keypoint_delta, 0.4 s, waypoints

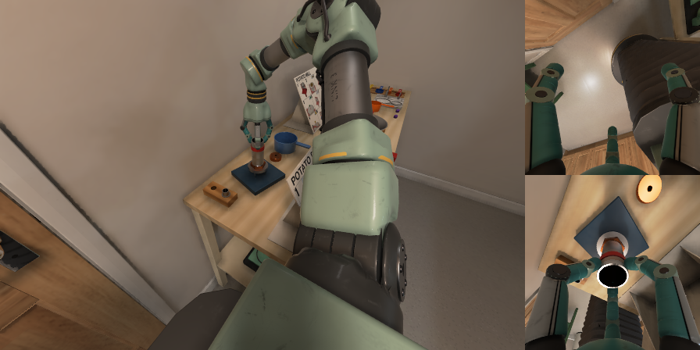R -17 383 621, 0 100 0, 89 0 -46, 39, tips 0 -27 146, 24 14 145, -25 15 146. L -292 331 -68, 0 100 0, 52 0 85, 142, tips 0 82 147, 71 -41 147, -71 -41 147. Base. Head -59 41. Camera 552, 0 66 75, 100 0 0

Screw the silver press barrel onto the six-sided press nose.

R501500500552500517446500482t500516493i481490492m519486490 L500500500500500500500500500 B500500500
